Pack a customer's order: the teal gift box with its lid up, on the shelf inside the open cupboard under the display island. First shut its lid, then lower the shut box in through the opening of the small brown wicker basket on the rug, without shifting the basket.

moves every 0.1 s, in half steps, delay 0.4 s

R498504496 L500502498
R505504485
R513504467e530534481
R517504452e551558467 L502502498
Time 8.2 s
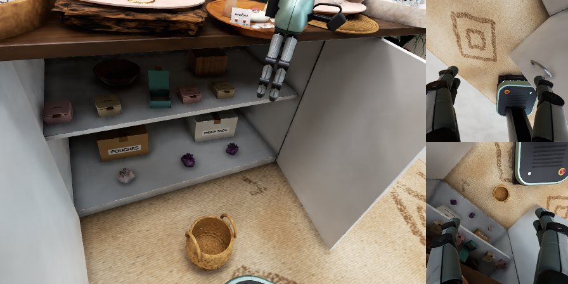C542 R539554366500600500466500406126t500425646i512574647m488574647e600454394 L420564248500600500534500594126t500575645i512426647m488426647e494514221

R519502448e556568456
R514502462
R506502479 L500502500
L500502500
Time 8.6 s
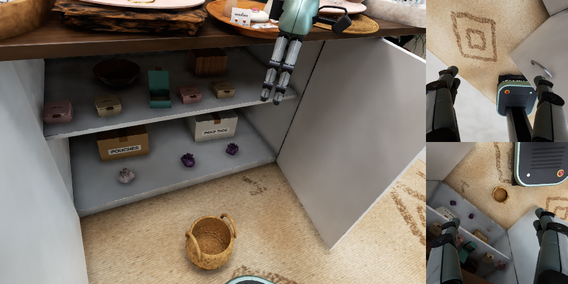C542 R541554362500600499466500406126t500425646i512574647m488574647e602457393 L419564248500600500534500594126t500575645i512426647m488426647e494513221

hold
hold
hold
hold
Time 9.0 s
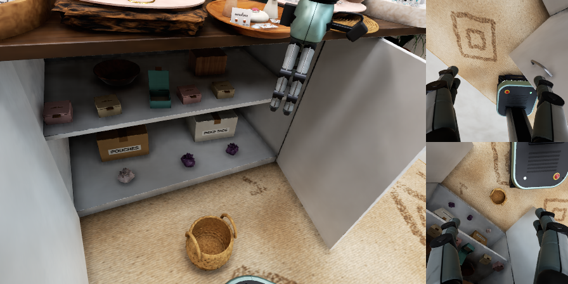C542 R543554356500600500466500406126t500425646i512574647m488574647e611468385 L420564248500600500534500594126t500575645i512426647m488426647e494514221

R500506496e495496507 L500506498
R500514496e495502507 L500512498e500510500
R498522496e495510507 L500518498e500518500
R498528496e493518507 L500524498e500526500
R498532496e493524507 L500532498e500530500
R498538496e495530507 L500538498e500536500
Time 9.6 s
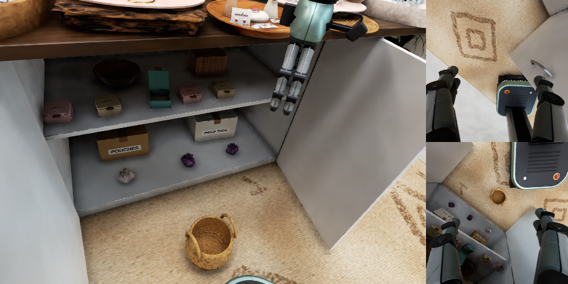C542 R543554356500600500466500406126t500425646i512574647m488574647e611468385 L420564248500600500534500594126t500575645i512426647m488426647e494514221

R498546496e500544500 L502546498e500542500
R498554496e507560489 L502552500e500544502
R500558498e516574478 L502558500e500546502
R500556496e510566483 L500554500e500542500
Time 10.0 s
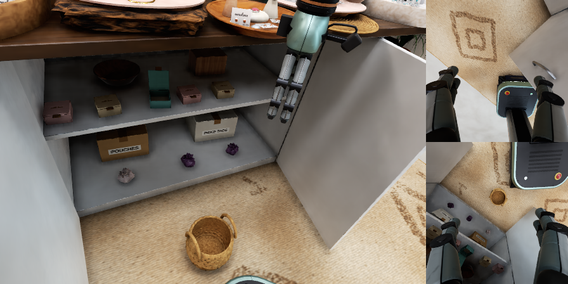C542 R543559356500600500466500406126t500425646i512574647m488574647e611473385 L420569248500600500534500594126t500575645i512426647m488426647e494518221

R500548496e500544500 L500546498e500544500
R498544496e491532511 L500542498e500544500
R498546498e495538507 L500546498e500544500
R498548496e498544500 L500548498e500544500
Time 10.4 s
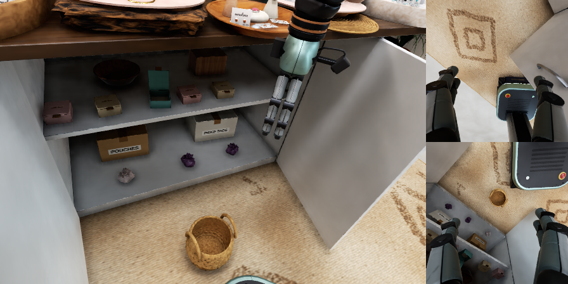C542 R543569356500600500466500406126t500425646i512574647m488574647e614486382 L420579248500600500534500594126t500575645i512426647m488426647e494527221

R500546496e495536509 L500546498e500544500
R500544496e493532509 L500542498e500544500
R500546498e493532511 L502544498e500544500
R498548498e498542502 L502546500e500544500
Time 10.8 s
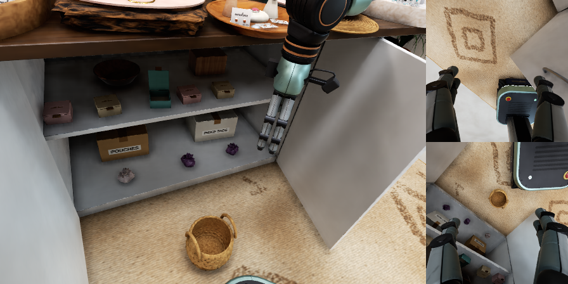C542 R543579356500600500466500406126t500425646i512574647m488574647e614496381 L420588248500600500534500594126t500575645i512426647m488426647e494536221

R498544496e496538504 L500544500e500542502
R498544496e495534509 L500544500e500542500
R500544496e491528513 L500542498e500544500
R500548498e497538506 L500548498e500544500
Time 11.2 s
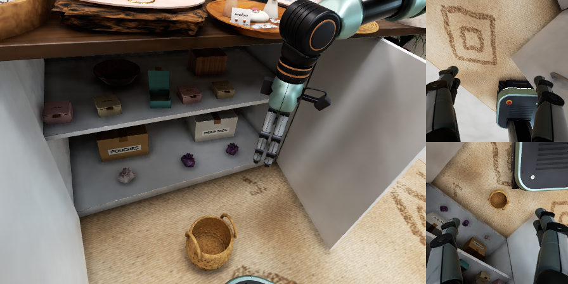C542 R543588356500600500466500406126t500425646i512574647m488574647e614505381 L420597248500600500534500594126t500575645i512426647m488426647e494545221

R498546498e498540502 L500546498e500542500
R498542498e493532509 L500542498e500542500
R498540496e491528513 L500538500e500542500
R500548496e496538504 L500546500e500544500
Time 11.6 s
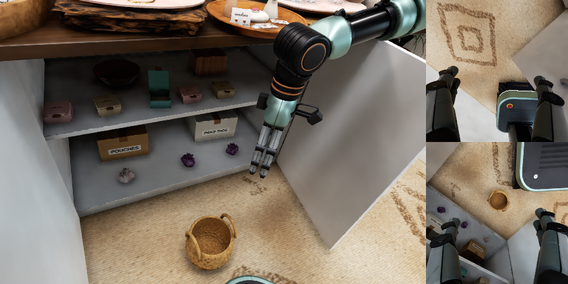C542 R543596356500600500466500406126t500425646i512574647m488574647e614514381 L420606248500600500534500594126t500575645i512426647m488426647e494554221

R500548496e498542504 L500548500e500544500
R500544498e495534509 L500544498e500542500
R498544498e493532509 L500544498e500542500
R498544498e493532511 L502542498e500542500
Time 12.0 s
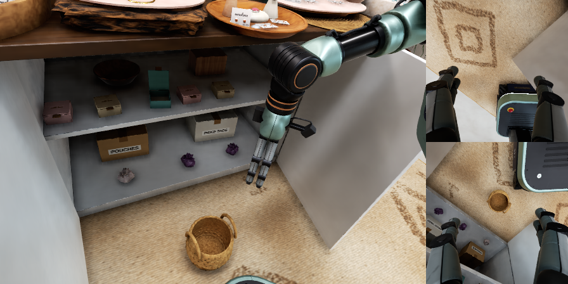C542 R543605356500600500466500406126t500425646i512574647m488574647e614522381 L420615248500600500534500594126t500575645i512426647m488426647e494562221

R498544496e493532511 L502542500e500544500
R500546496e495536509 L500546500e500544500
R500548496e498540504 L500548500e500544500
R500550498e498544502 L500548498e500544500
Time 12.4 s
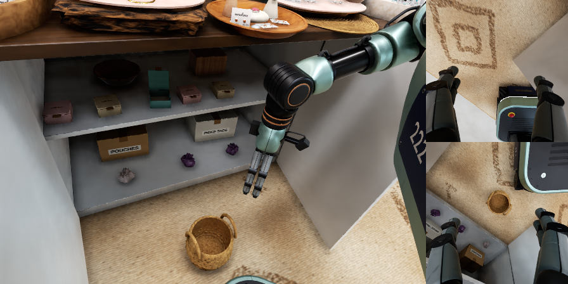C542 R543614356500600500466500406126t500425646i512574647m488574647e614531381 L420624248500600500534500594126t500575645i512426647m488426647e494571221

R498548498e496542502 L500548498e500544500
R498544498e491530511 L500544498e500542500
R498542498e491528513 L500542500e500544500
R500546498e497538506 L500544500e500544500
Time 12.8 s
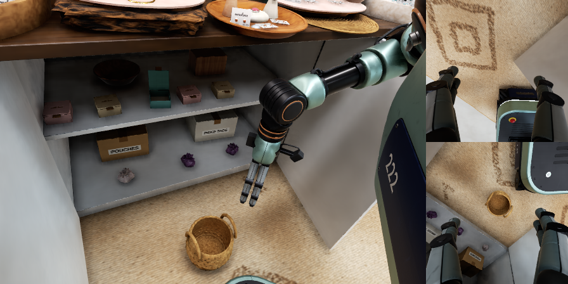C542 R543623356500600500466500406126t500425646i512574647m488574647e614540381 L420633248500600500534500594126t500575645i512426647m488426647e494580221

R500546496e496538504 L500544500e500542500
R498544496e495534509 L500544498e500542500
R498546498e495538507 L500546498e500544500
R498546498e496538504 L500546500e500544500
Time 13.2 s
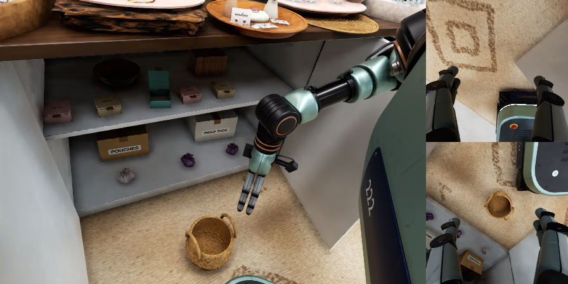C542 R543631356500600500466500406126t500425646i512574647m488574647e614549381 L420641248500600500534500594126t500575645i512426647m488426647e494589221

R500548498e496540504 L502546500e500544500
R498544498e493532511 L500544500e500544500
R498542498e488524517 L500540498e500544500
R498536498e479508530 L500536500e498544500
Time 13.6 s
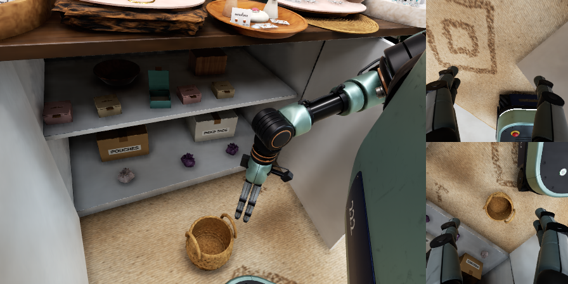C542 R543640356500600500466500406126t500425646i512574647m488574647e614558381 L420650248500600500534500594126t500575645i512426647m488426647e494598221

R500532496e473496535 L500530500e498538500
R500526496e480498524 L500524500e498528500
R500518498e491504511 L500516498e500516500
Re496502504
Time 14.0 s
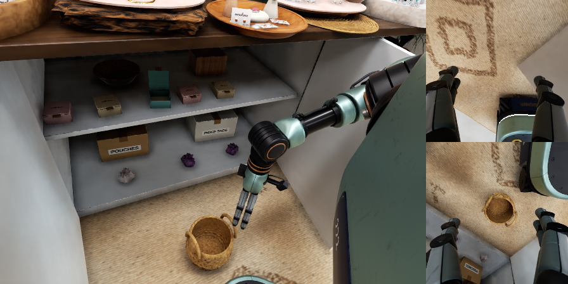C542 R543649356500600500466500406126t500425646i512574647m488574647e614566382 L420659248500600500534500594126t500575645i512426647m488426647e494607221

hold
R498504498 L500504500
hold
hold
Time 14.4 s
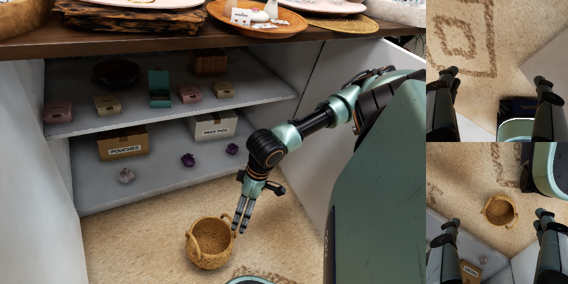C542 R543654356500600500466500406126t500425646i512574647m488574647e611567385 L420664248500600500534500594126t500575645i512426647m488426647e494613221

R485496510506516503500
R468486523513534509500
R454478537520552516500
R446474544520562520500
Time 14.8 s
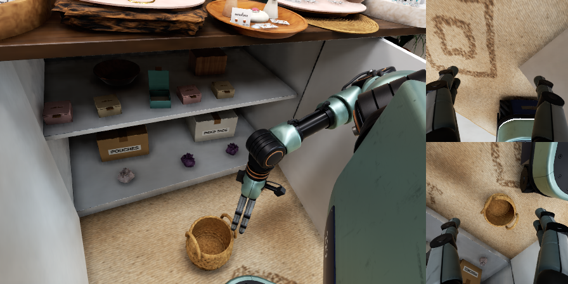C542 R543654356500600500466500406126t500425646i512574647m488574647e611568385 L420664248500600500534500594126t500575645i512426647m488426647e494613221

R444470546519568524500
R443468548517572528500
R447468548515570531500
R447468548514572535500
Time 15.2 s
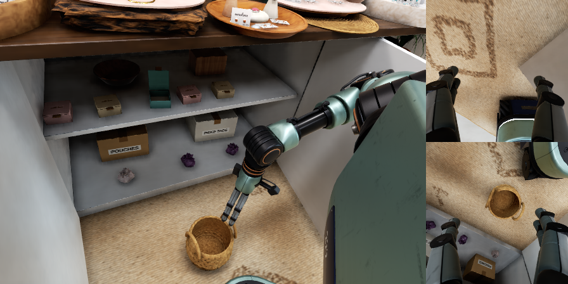C542 R538651361495600508447504415126t500425646i512574647m488574647e611570385 L420664248500600500534500594126t500575645i512426647m488426647e494613221

R448468546510570537500
R450470543506570540500
R452468545504570540500
R452470543502568542500
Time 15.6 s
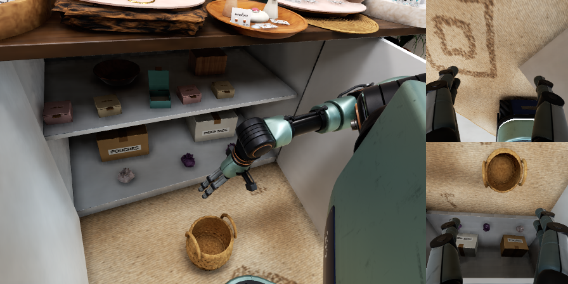C542 R526644371485596524413498452126t500425646i512574647m488574647e609577382 L420664248500600500534500594126t500575645i512426647m488426647e494613221

R454468543501566544500
R456468541499564546500
R456468543497564547500
R456468541493564549500
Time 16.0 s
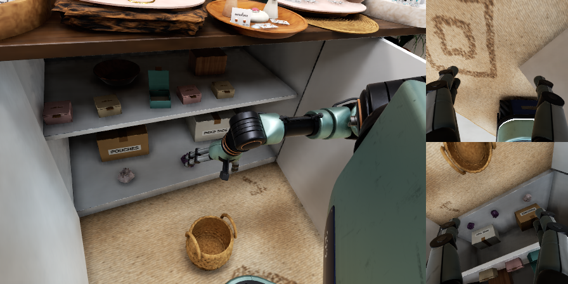C542 R516637381476589538403474499126t500425646i512574647m488574647e607586378 L420664248500600500534500594126t500575645i512426647m488426647e494613221

R458468543493562549500
R458468541493560551500
R458468543491560553500
R460468540491558553500
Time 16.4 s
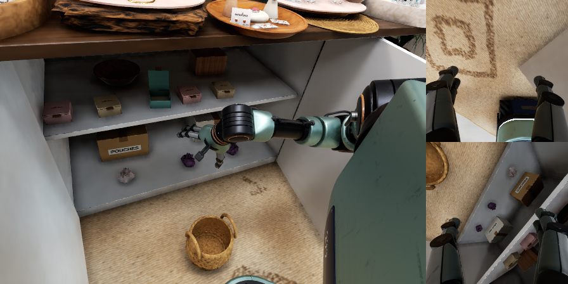C542 R506630391469581550425447540126t500425646i512574647m488574647e602595373 L420664248500600500534500594126t500575645i512426647m488426647e494613221

R462466542489558553500
R460466542489558553500
R462468542489556553500
R462468542490556555500
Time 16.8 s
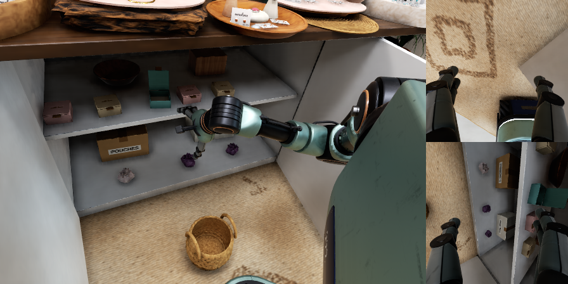C542 R497623400466573559472432568126t500425646i512574647m488574647e594602370 L420664248500600500534500594126t500575645i512426647m488426647e494613221

R463466546490556557500
R465468546490556557500
R467470548492554555500
R469470549492556555500
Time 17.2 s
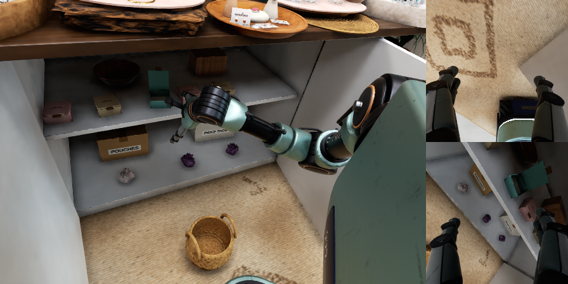C542 R489616409466565567527438574126t500425646i512574647m488574647e583607367 L420664248500600500534500594126t500575645i512426647m488426647e494613221

R473474551493554553500
R479478548495550549500
R486484540498538536500
R493490529501528526500
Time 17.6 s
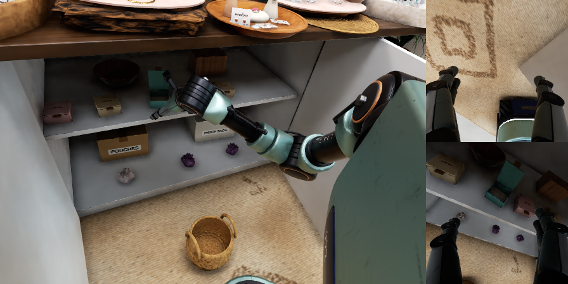C542 R482610419470558575574464557126t500425646i512574647m488574647e571610364 L420664248500600500534500594126t500575645i512426647m488426647e494613221

R498496516501516514500
hold
hold
hold
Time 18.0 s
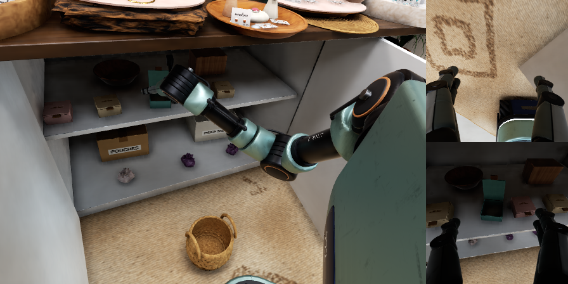C542 R477605429478553582596494529126t500425646i512574647m488574647e559609363 L420664248500600500534500594126t500575645i512426647m488426647e494613221

hold
hold
hold
hold
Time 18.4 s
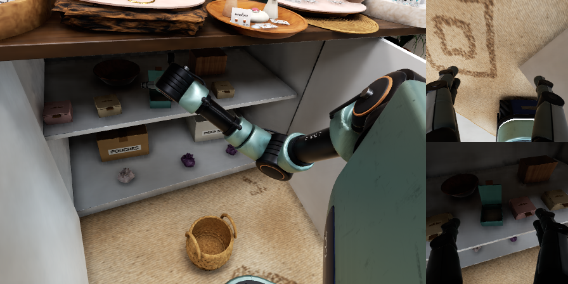C542 R477604431481552584598500522126t500425646i512574647m488574647e557609363 L420664248500600500534500594126t500575645i512426647m488426647e494613221

R504492522
R509486549
R512484575
R509488588500502500500
R504488594
R500494595
R493500589498500498500
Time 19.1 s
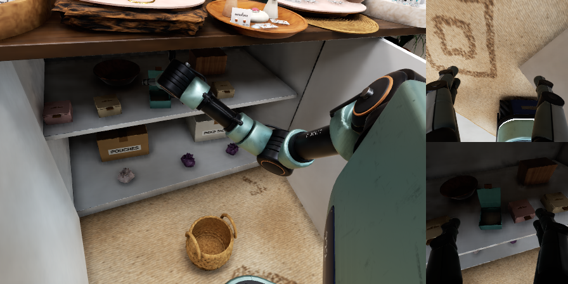C542 R477603436481551584598500522126t500425646i512574647m488574647e558607367 L420664248500600500534500594126t500575645i512426647m488426647e494613221

R489508584494500499500
R485516570490498497500
R488524556488498497500
R490530539488500497500
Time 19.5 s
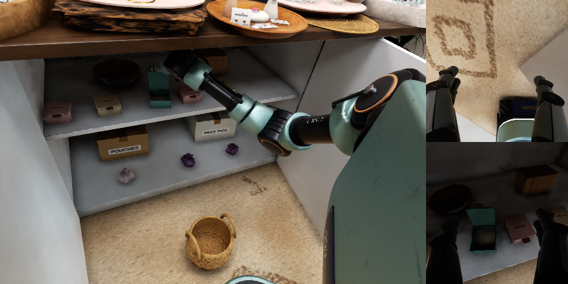C542 R478601455482552584598500521126t500425646i512574647m488574647e557598376 L420664248500600500534500594126t500575645i512426647m488426647e494613221

R494532523490500499500
R502524496
R505514475
R510508459500500500500
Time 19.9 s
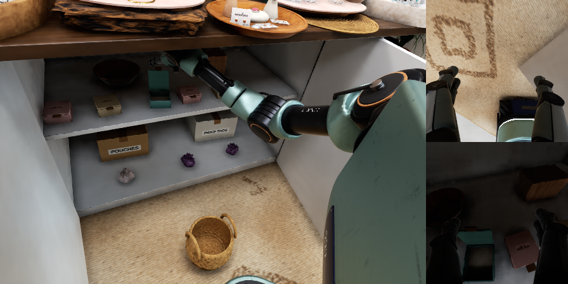C542 R476604470483558580598499521126t500425646i512574647m488574647e549591380 L420664248500600500534500594126t500575645i512426647m488426647e494613221

R511504453498500498500
R513506448492500497500
R513510448487500495500
R511514451483500496500
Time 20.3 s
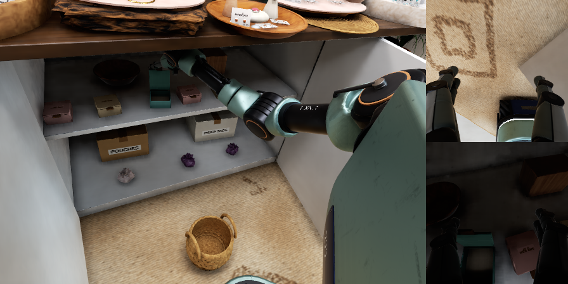C542 R476609471483561577598500521126t500425646i512574647m488574647e548591379 L420664248500600500534500594126t500575645i512426647m488426647e494613221

R509514455481502494500
R508518459481504492500
R504522463481504492500
R503522470483506490500
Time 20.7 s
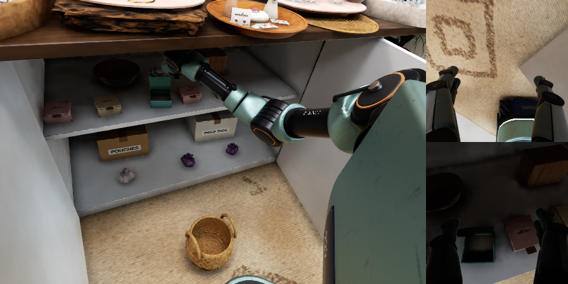C542 R478610461484565574598500521126t500424645i512574647m488574647e553595378 L420664248500600500534500594126t500575645i512426647m488426647e494613221

R504520477485506490500
R502516482487506489500
R503514486489506489500
R501512490489504491500
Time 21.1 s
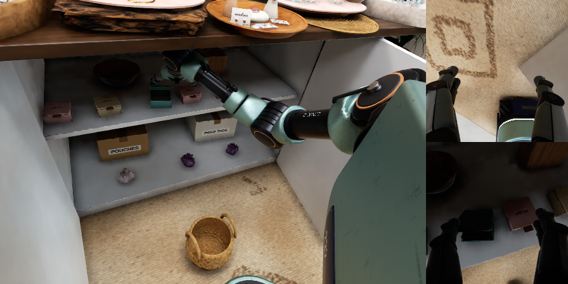C542 R479614453489575565598498520126t500425645i512574647m488574647e552595377 L420664248500600500534500594126t500575645i512426647m488426647e494613221

R499512492489504493500
R500510496491502495500
R500508498491502495500
R500506500492500497500
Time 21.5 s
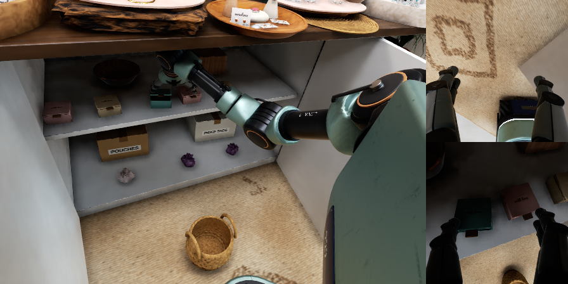C542 R480618449497581558598492516126t500425645i512574647m488574647e547595376 L420664248500600500534500594126t500575645i512426647m488426647e494613221

R500506498494500497500
R500506498494500499500
R500506498494502499500
R502506500
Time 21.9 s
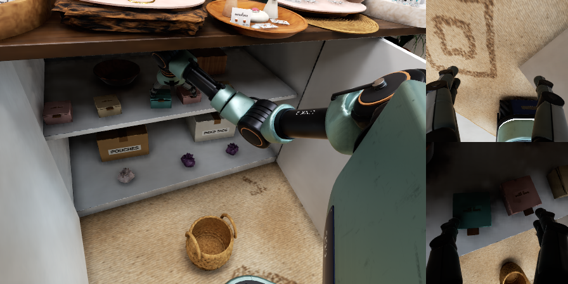C542 R480620448502585552598488515126t500425645i512574647m488574647e543593376 L420664248500600500534500594126t500575645i512426647m488426647e494613221

R502504500500500498500
R498496500
R492488501502500500500t500502501
R474486503507500507500
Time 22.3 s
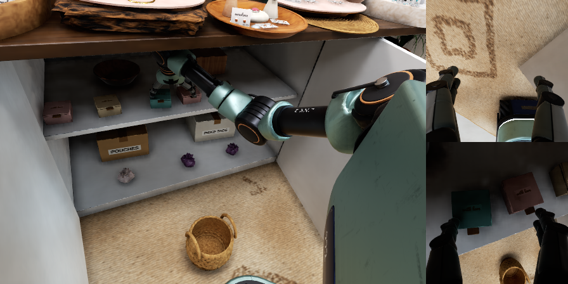C542 R480621448503588548598488515126t500424645i512574647m488574647e541592376 L420664248500600500534500594126t500575645i512426647m488426647e494613221

R456490503510500517500
R442498500506498517500t500499500
R440504500499494514500t500499500
R450514503491490509500
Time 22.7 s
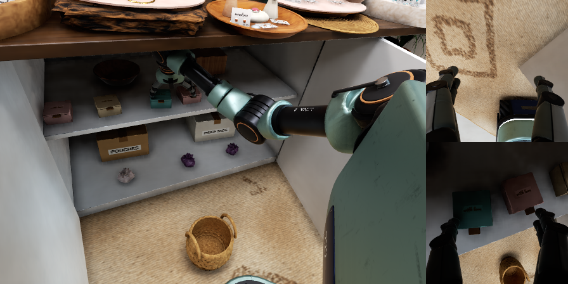C542 R480621448503588548598488515126t500424645i512574647m488574647e540591376 L420664248500600500534500594126t500575645i512426647m488426647e494613221

R469526509486488503500
R485530510484492500500t500501500
R495530509486496497500
R501522506492500497500
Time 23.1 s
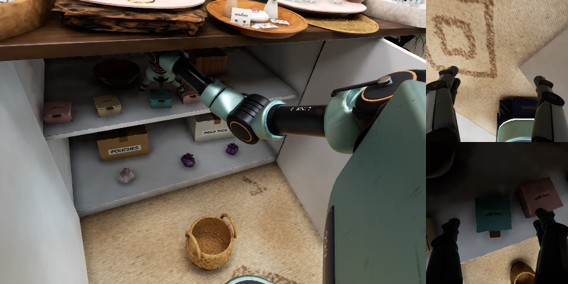C542 R468619448493586551599498516126t500424646i512574647m488574647e535589374 L420664248500600500534500594126t500575645i512426647m488426647e494613221

R502516502
hold
hold
hold
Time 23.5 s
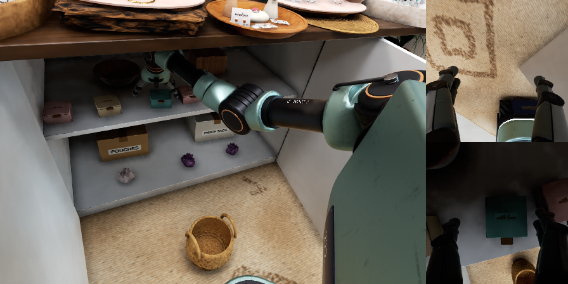C542 R464625450491591541598500521126t500425646i512574647m488574647e530583375 L420664248500600500534500594126t500575645i512426647m488426647e494613221

hold
Rt500497497i500502498m500502498
Rt500498499i500495502m500495502
Rt500510504i500491503m500491503
Rt500510504
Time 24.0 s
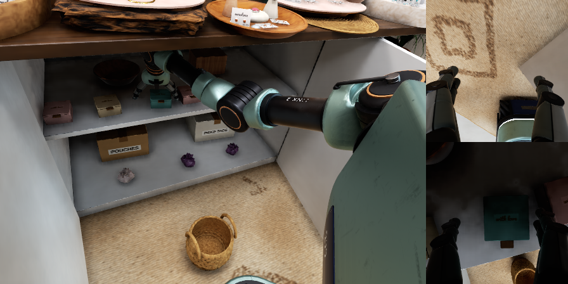C542 R464627450491591539598500521126t500425646i512574647m488574647e529582375 L420664248500600500534500594126t500575645i512426647m488426647e494613221

Rt500510504i500491503m500491503
Rt500511503i500491502m500491502
Rt500511503i500491502m500491502
Rt500511503i500491502m500491502
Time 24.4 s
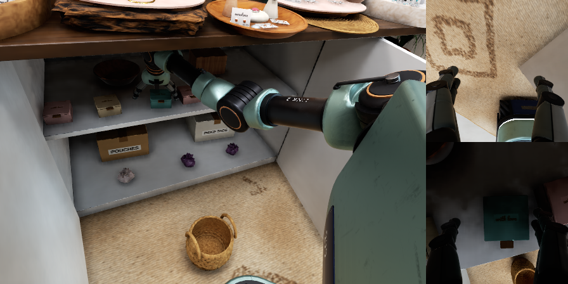C542 R464627450492591540598500521123t500429647i512568648m488568648e529582375 L420664248500600500534500594126t500575645i512426647m488426647e494613221

Rt500511502i500491501m500491501
Rt500511502i500491501m500491501
Rt500511501i500491501m500491501
Rt500511501i500491501m500491501
